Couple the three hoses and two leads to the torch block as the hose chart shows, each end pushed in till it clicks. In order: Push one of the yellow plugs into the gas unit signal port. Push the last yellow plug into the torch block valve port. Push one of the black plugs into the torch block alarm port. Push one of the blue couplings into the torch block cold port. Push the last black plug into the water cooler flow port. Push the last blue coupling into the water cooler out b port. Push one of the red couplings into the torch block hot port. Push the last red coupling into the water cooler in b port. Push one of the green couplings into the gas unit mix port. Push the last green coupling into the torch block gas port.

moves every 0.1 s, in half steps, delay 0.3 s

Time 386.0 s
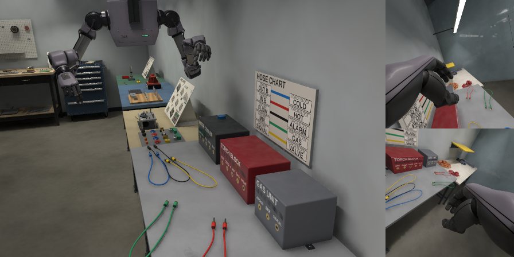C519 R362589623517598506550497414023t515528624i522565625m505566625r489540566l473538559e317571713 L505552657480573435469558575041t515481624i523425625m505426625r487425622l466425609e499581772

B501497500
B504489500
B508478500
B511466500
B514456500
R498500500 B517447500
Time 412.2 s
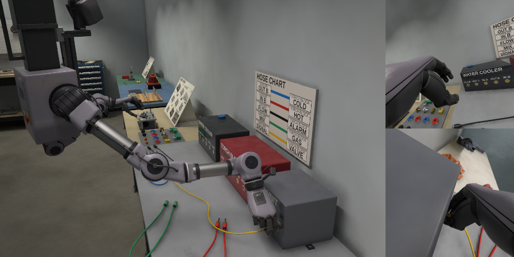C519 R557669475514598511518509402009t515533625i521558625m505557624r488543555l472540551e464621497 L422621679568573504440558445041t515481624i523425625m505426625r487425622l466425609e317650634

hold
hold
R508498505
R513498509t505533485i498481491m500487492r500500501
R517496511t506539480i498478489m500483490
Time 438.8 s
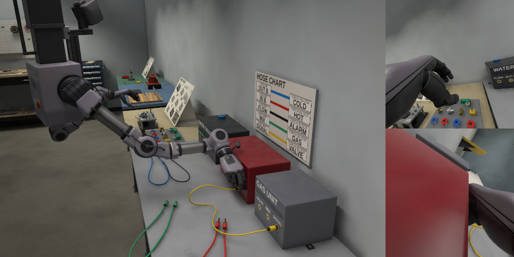C519 R544668545518597487529482406009t512535624i521558625m505559625r488543555l472540551e447628564 L409621731568574504440558445041t515481624i523425625m505426625r487425622l466425609e304650686

hold
hold
hold
Rt503522492i499489496m500489495
R498502498t499500500i500500501m500499500
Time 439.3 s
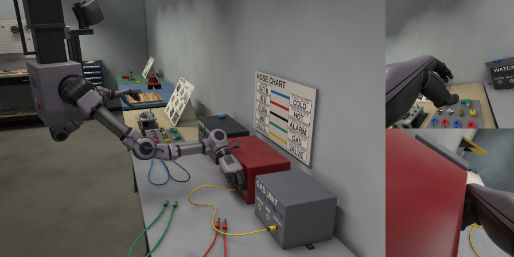C519 R544669545520597488530482406009t513535624i521558625m505559625r488543555l472540551e445630562 L409621731568573504440558445041t515481624i523425625m505426625r487425622l466425609e304649687

Rt500499500i500501500m500501500
R498500498
R496494498t500501499i500501499m500501499
R494484498
R488472497502500498500t500498499i500504500m500503500
R478464493502500496500t500494500i501506500m500506500r500498504l500499503
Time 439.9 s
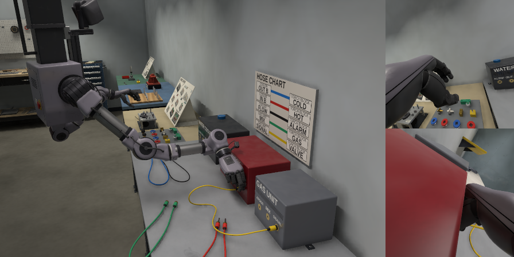C519 R544668544519597488530482406014t514532625i522560625m505560626r488543555l472540551e445630561 L409621731568573504440558445041t515481624i523425625m505426625r487425622l466425609e304650686

R459464487503500490500t501495500i500504500m500504500r500497506l500499504
R443466484503500484500t501498500r500498508l500499504
R435470480505500482500l500499504
R435470482505500482500r500500504l500499504
R445476486505500486500l500499503
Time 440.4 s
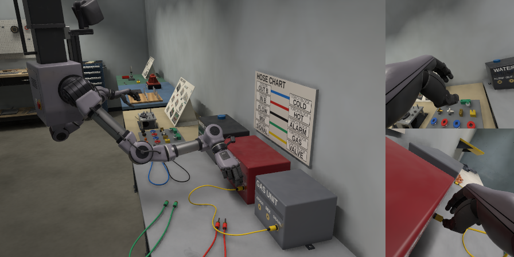C519 R537660543525596489529482406023t514527624i522565625m505565625r489541560l473539554e437635550 L409621731568573504440558445041t515481624i523425625m505426625r487425622l466425609e304649687

R463484490503500492500
R482492497504500496500r500500501
hold
hold
hold
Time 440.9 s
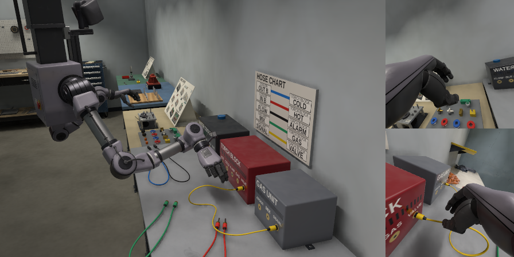C519 R525655539537593492527481406022t514528624i522565625m505565625r489540565l473538559e428636534 L409621731568573504440558445041t515481624i523425625m505426625r487425622l466425609e304649687

B500503500
B500510500
B501520500
B501531500
B502542500
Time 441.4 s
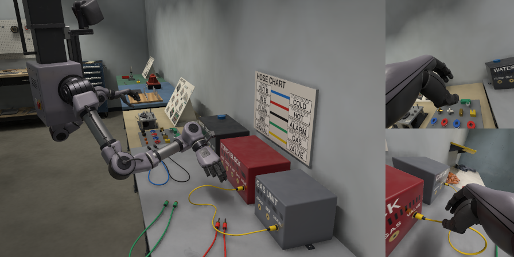C519 R524654540538592493527482405022t514528624i522565625m505565625r489540566l473538559e427636533 L409621731568573504440558445041t515481624i523425625m505426625r487425622l466425609e304650687

B502551500
B503558500
B503562500
B503566500
B503569500
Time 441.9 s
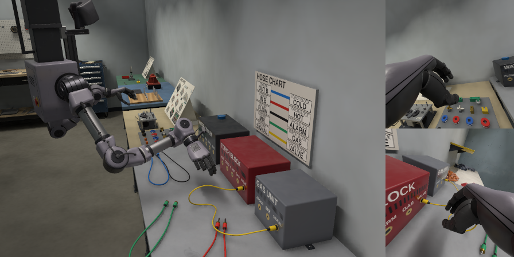C519 R511654560537592493527482405022t514528624i522565625m505565625r489540566l473538559e414636553 L397621751568573504440558445041t515481624i523425625m505426625r487425622l466425609e291650707

B503570500
B504569500
B503565500
B503561500
B502556500
